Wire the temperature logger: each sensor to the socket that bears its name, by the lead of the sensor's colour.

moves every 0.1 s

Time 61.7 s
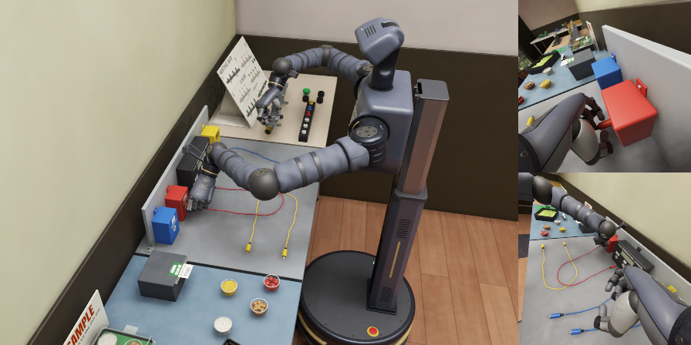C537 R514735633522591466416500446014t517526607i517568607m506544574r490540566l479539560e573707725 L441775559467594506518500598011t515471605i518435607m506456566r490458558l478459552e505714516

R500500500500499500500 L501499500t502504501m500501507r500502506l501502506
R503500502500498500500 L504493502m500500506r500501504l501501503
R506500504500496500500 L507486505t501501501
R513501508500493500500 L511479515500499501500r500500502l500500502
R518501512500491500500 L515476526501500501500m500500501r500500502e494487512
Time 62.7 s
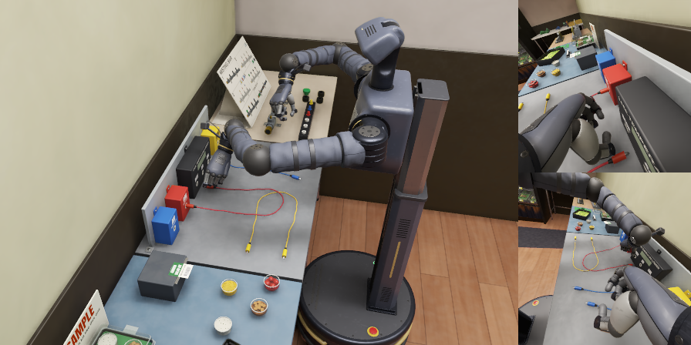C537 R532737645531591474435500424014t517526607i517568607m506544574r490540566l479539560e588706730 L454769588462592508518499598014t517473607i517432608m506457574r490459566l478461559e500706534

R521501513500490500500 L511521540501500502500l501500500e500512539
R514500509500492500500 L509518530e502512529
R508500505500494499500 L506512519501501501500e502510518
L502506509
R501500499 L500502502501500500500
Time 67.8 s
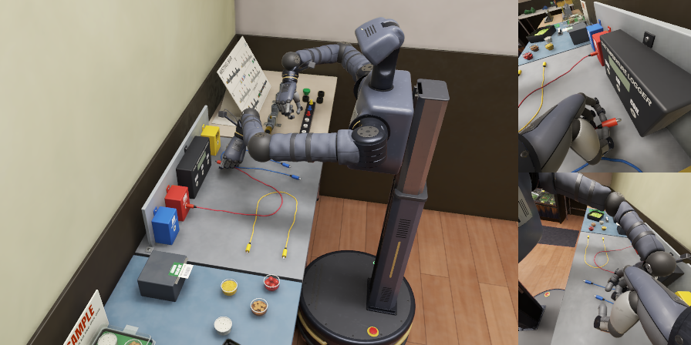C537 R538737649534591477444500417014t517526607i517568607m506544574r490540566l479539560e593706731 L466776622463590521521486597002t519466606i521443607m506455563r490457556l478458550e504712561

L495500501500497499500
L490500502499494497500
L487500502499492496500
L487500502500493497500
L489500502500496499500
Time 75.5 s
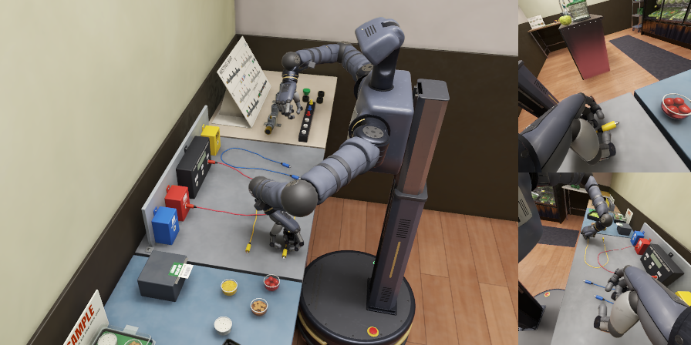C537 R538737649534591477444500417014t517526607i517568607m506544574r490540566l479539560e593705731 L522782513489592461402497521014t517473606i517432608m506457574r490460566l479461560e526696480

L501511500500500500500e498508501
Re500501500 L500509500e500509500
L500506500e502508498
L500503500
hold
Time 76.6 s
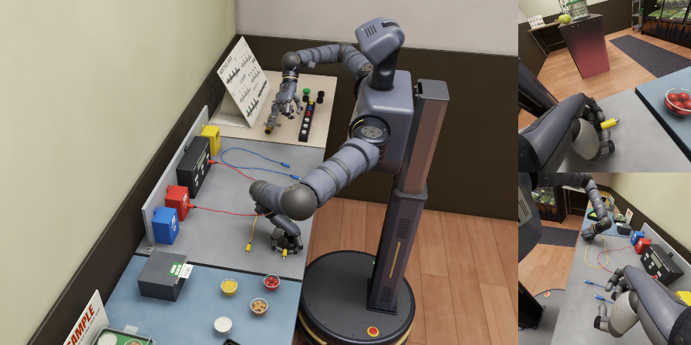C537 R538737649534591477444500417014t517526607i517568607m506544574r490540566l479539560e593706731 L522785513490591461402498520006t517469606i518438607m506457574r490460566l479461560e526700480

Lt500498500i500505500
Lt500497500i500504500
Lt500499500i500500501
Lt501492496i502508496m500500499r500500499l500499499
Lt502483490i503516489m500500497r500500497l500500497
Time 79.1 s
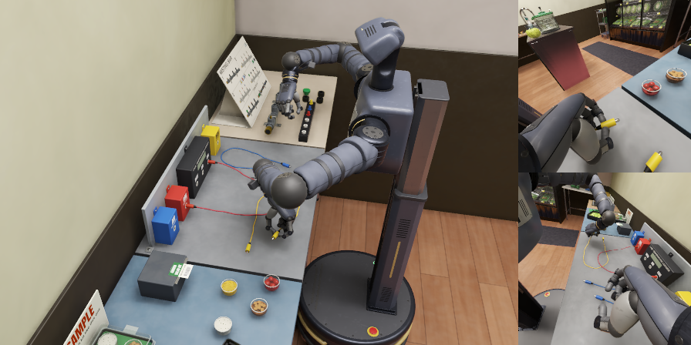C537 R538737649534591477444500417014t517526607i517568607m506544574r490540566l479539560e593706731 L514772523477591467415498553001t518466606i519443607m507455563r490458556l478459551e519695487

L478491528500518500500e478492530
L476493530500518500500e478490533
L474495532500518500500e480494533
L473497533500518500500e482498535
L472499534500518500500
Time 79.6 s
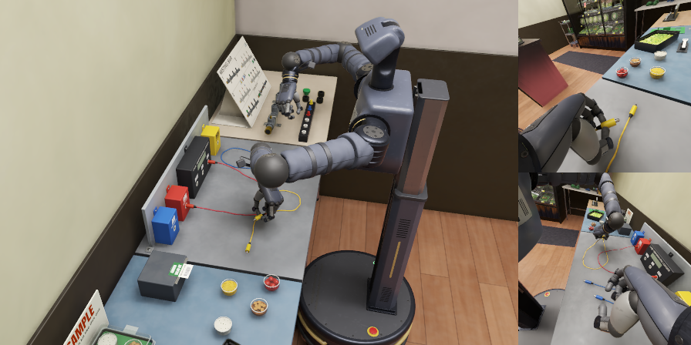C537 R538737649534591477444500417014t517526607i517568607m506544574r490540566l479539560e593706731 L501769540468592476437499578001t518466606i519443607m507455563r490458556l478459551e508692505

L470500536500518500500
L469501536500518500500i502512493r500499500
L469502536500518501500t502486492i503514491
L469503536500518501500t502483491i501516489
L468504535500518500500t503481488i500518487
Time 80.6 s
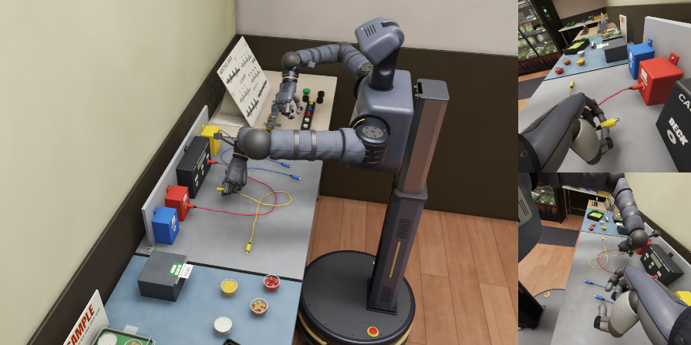C537 R538737649534591477444500417014t517526607i517568607m506544574r490540566l479539560e593706731 L467773579460592500500500600000t518465606i519444607m507455563r490457556l478459551e500693537

L476506521500516500500
L481505516501513500500
L487503510501509501500
L493502506500506501500t504478486i505521484l500499500
Lt503482489i504518487m500499499r500499499l500499499
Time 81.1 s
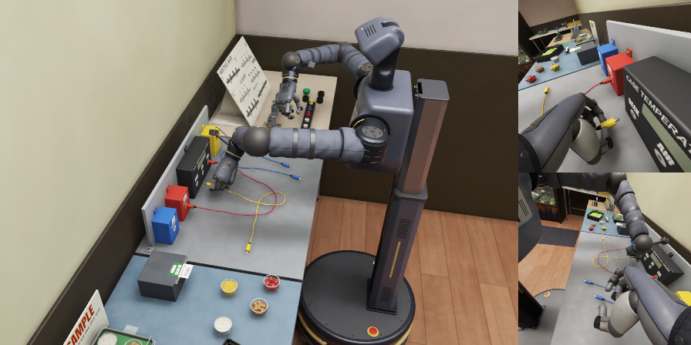C537 R538737649534591477444500417014t517526607i517568607m506544574r490540566l479539560e593706731 L458775587460591508521500598001t518465606i519444607m507455563r490457556l478458551e500694542

Lt502486493i503514491m500499498r500499498
Lt501490495i502510493
hold
L498500500500500499500m500500501r499500500
L493500500500500498500
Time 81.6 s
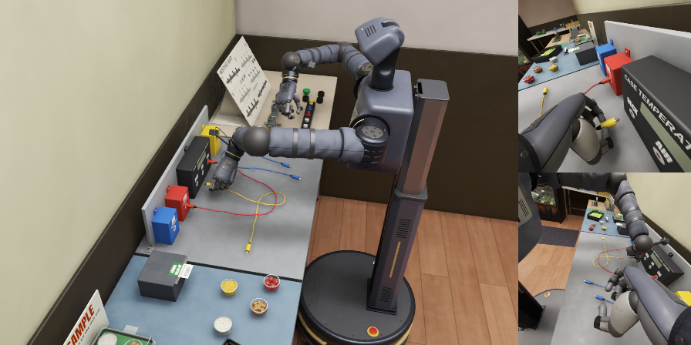C537 R538737649534591477444500417014t517526607i517568607m506544574r490540566l479539560e593706731 L458776587461592508521500598002t518465606i519443607m507454561r490456555l478458550e500694542

L489500501500501497500
L487500502500501496500
L488500502499500496500
L490500501
L492500501500500500500
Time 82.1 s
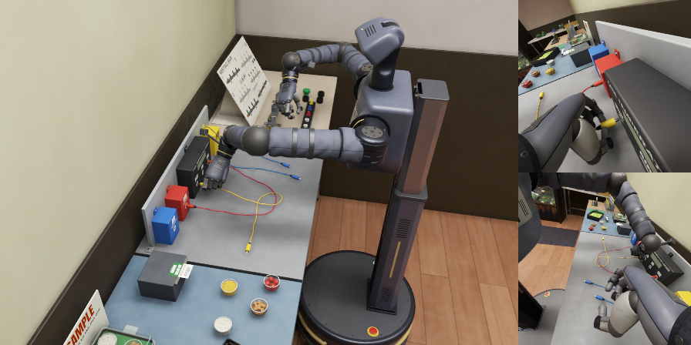C537 R538737649534591477444500417014t517526607i517568607m506544574r490540566l479539560e593706731 L452776588466594507522500598002t518465606i519443607m507454562r489456555l478458550e500695544

L494500502
L494499502t502489495i502512493r500500501l500500501
L494499502t503486493i503514491
L493500503t503484492i502517489
L493500504t504482490i501519485e499507500
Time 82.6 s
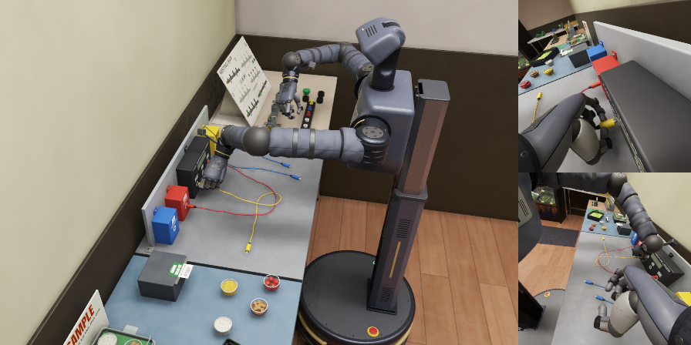C537 R538737648534591477444500417014t517526607i517568607m506544574r490540566l479539560e593706731 L450776588466594508522500598001t516465605i519443607m507454562r489456556l477458551e500696545

L493499504t505480488i504521484e500508500
L492499503t506478487i506522483
L491500503
L490499504
L489499504t505478486i505522484
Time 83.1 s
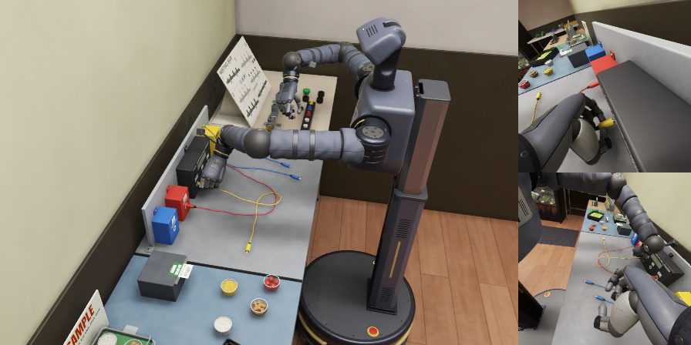C537 R538736648534591477444500417014t517526607i517568607m506544574r490540566l479539560e593706731 L449776589466594508521500598001t516464605i519443607m507454562r489456556l477458551e500698545

L488499504
L490500504
hold
hold
hold
L495500502t503486492i503515491
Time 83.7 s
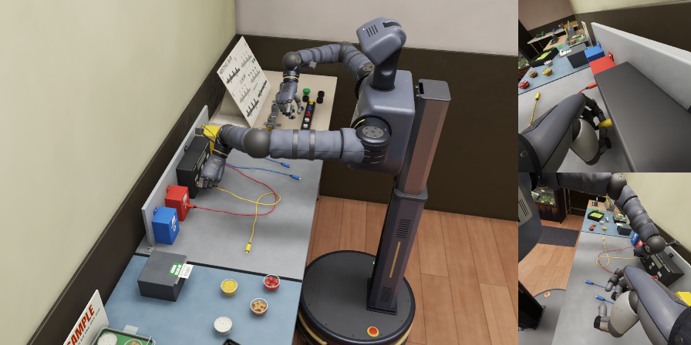C537 R538736648534591477444500417014t517526607i517568607m506544574r490540566l479539560e593706731 L448776589466594508521500598000t515464604i518443607m507454562r489456556l477458551e500698546

L498500501t501498499i501503499
L499500500t500501500i500499500
L500500500t500503500i500498500
L500500499t500504501i500498499
Lt500506500i499494499m500501502r500501501l500501501
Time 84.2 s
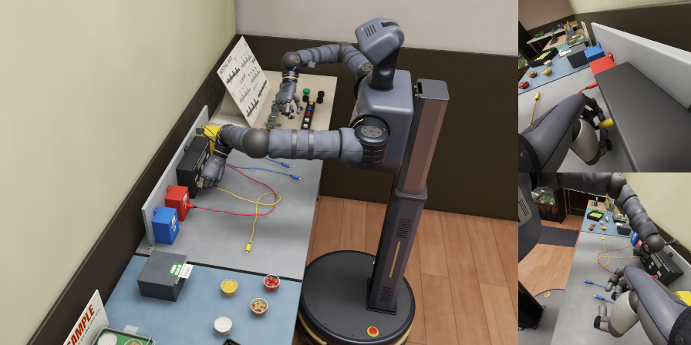C537 R538737649534591477444500417014t517526607i517568607m506544574r490540566l479539560e593706731 L448776589465594508522500598005t515467605i519439608m507454562r489456556l477458551e500698545

L500500499t501507502i498493500m500502506r500500503l501502504
Lt502504501i499495501m500502507r500501504l501501503
L501499499t502502501m500501507r500502507l501502505
R501502502 L503494498i500499500m500500506l500500503
R501505505 L506487495500499500500r500500502l500500502
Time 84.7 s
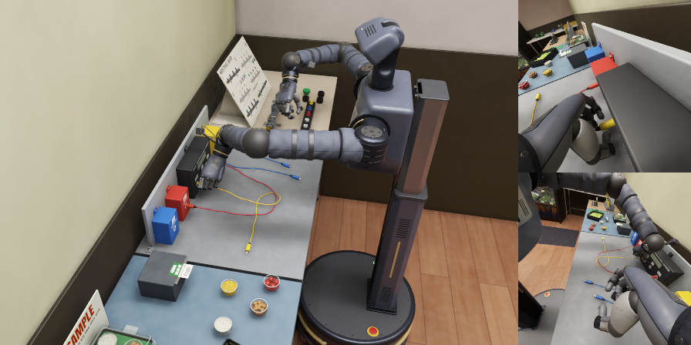C537 R538737649534591477444500417014t517526607i517568607m506544574r490540566l479539560e593706731 L449775588466594508522500598013t517473606i517433608m507457572r490459563l478460557e500697544

R503509510 L510481492500495500500r500500502l501500502
R504512513 L512478488500491500500m500500501
R504513515 L514481484500488500500r500501502
R503514516 L514486481500484500500l500501501
R503514516 L514490480500482500500
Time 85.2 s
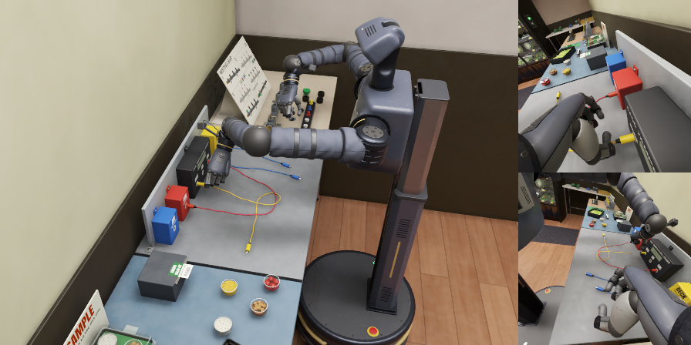C537 R539743656534591477444500417014t517526607i517568607m506544574r490540566l479539560e600706732 L455765581464593502504500600014t517473606i517432608m507457574r490460566l479461559e500691538

R503515517 L514493478500482501500
R504515516 L515495476500483501500e502490488
R504514516 L516496474500482500500e502489489
R504513515 L517498473500482500500e502495485
R503512514 L517500471500482500500e503494483
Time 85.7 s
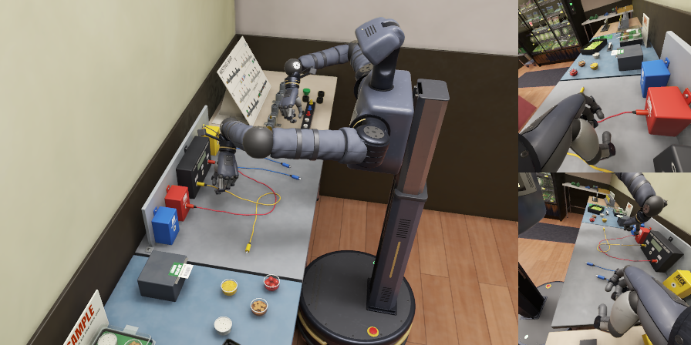C537 R541751665534591477444500417014t517526607i517568607m506544574r490540566l479539560e607705733 L463762567464593490470499596014t517473606i517432608m507457574r490460566l478461559e501688531

R502510510 L517502470500482501500e504491483
R501506507 L517503470500482501500e504495482
R500503503 L517504469500482500500
R500501501 L517506469500482500500
L516507469500482500500
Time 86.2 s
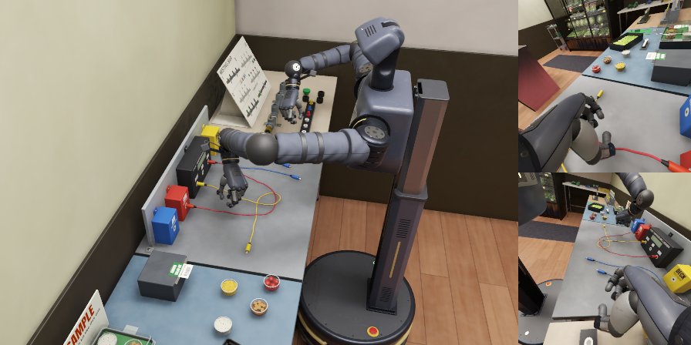C537 R542754668534591477444500417014t517526607i517568607m506544574r490540566l479539560e609705733 L473764550468592479440498580014t517473606i517432608m507457574r490460566l478461559e503687519

L516507469500482500500
L516508470499482500500
L516509472499482501500
L515510473500483501500
L514511473500482500500
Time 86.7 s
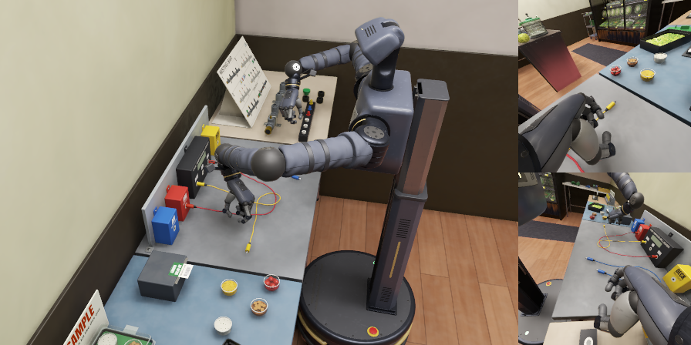C537 R542754668534591477444500417014t517526607i517568607m506544574r490540566l479539560e609705733 L481769534476592469417497556014t517473606i517432608m507457574r490460566l478461559e508690506

L513511475499482500500
L512511477499483500500
L511511480500483501500
L510510484500484501500
L506507488499488500500
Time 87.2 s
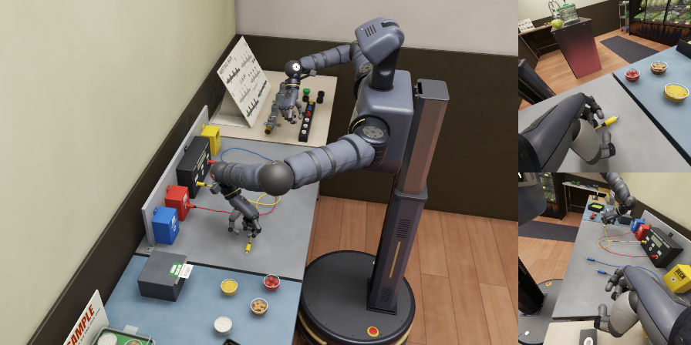C537 R542754668534591477444500417014t517526607i517568607m506544574r490540566l479539560e609705733 L488775522486591462404497527014t517473606i517432608m507457574r490460566l478461559e512694497

L503505492500492500500
L502503497
hold
hold
hold
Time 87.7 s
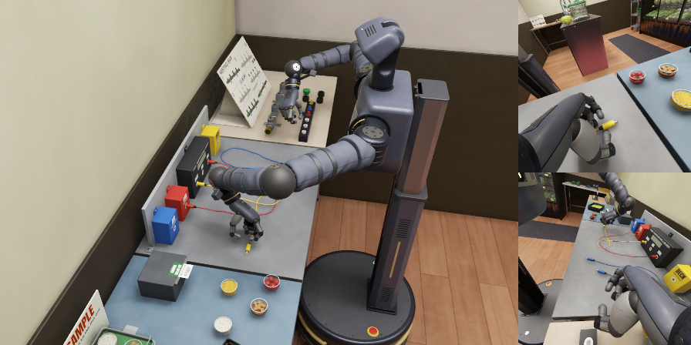C537 R542754668534591477444500417014t517526607i517568607m506544574r490540566l479539560e609705733 L489776520489591461402497520014t517473606i517432608m507457574r490460566l478461559e513695495

L503504499
L506508498
L508512498499500499500e500502500
L507514499e498503503
L504514500
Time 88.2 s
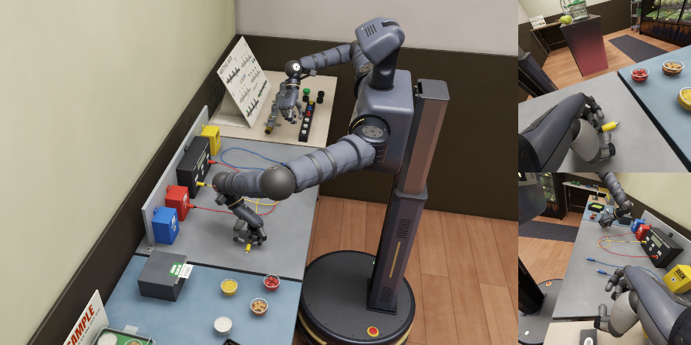C537 R542754668534591477444500417014t517526607i517568607m506544574r490540566l479539560e609704733 L492782519490591460402498520014t517473606i517432608m507457574r490460566l478461559e513696495

L501512500
L500508500
L500506499
hold
hold
Lt500496500i500504501
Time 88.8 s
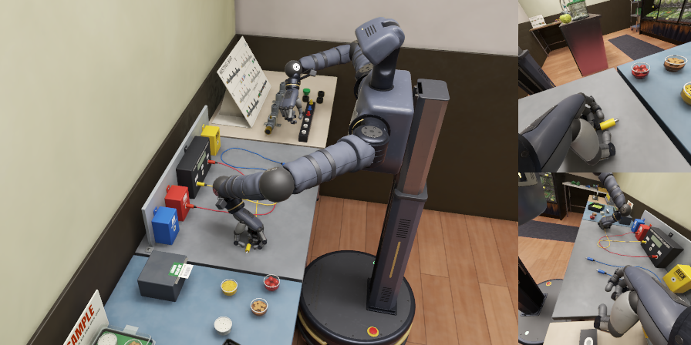C537 R542754668534591477444500417014t517526607i517568607m506544574r490540566l479539560e609704733 L492785519490591460402498520014t517473606i517433607m507457574r490460566l478461559e513698496

Lt500495500
Li500505500
L500501500i501505500
Li501505500
Lt500498500i500505500
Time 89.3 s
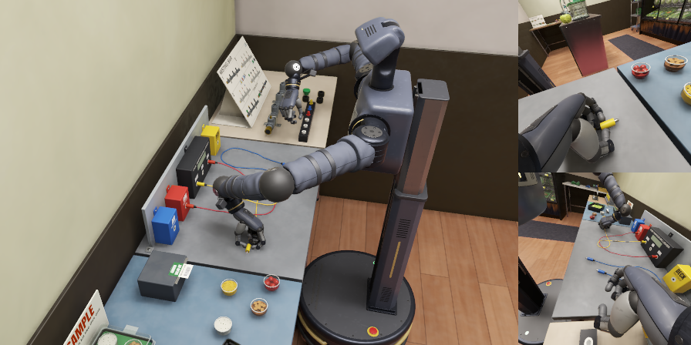C537 R542754668534591477444500417014t517526607i517568607m506544574r490540566l479539560e609704733 L492785519490591460402498520005t517468606i518440608m507457574r490460566l478461559e513698496

Lt500497500i500505500
Lt500498500i499500500
Lt501492496i502508496m500500499r500500499l501500499
Lt502483490i503516489m500500497r500500497l501499497
Lt503481488i504519487
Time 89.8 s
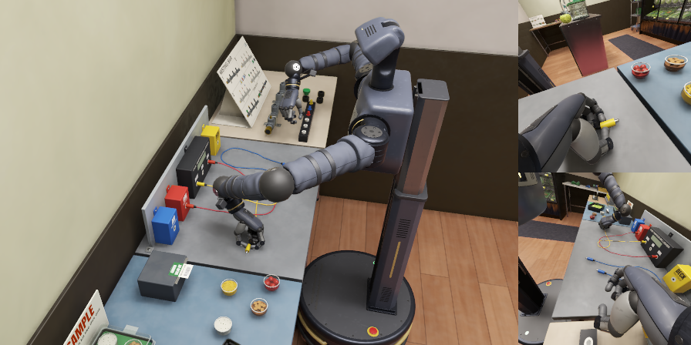C537 R542754668534591477444500417014t517526607i517568607m506544574r490540566l479539560e609704733 L492785519490591460402498520001t517465606i519443607m507457573r490460565l479461558e513698496

Lt502485491i502515490m500500497r500500497l501499497
Lt501490495i501511494m500500497r500500497
Lt501492496i501510495m500500497l500500498
Lm500500497r500500497l500500498
Li502509495m500500497l500500498
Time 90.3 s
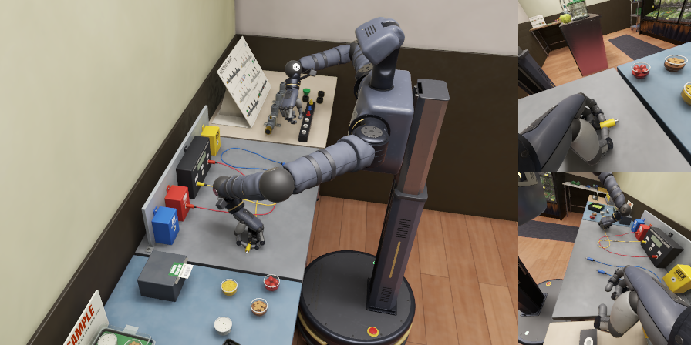C537 R542754668534591477444500417014t517526607i517568607m506544574r490540566l479539560e609704733 L493785519490591460402498520001t517466606i519443607m507456568r490460560l479460554e513698496

L500497501500501501500m500500497r500499497l500499498
L500493502500502501500
L500487505501505502500m500499497r500499498l500499498
L499482509501508503500
L499479516501511505500
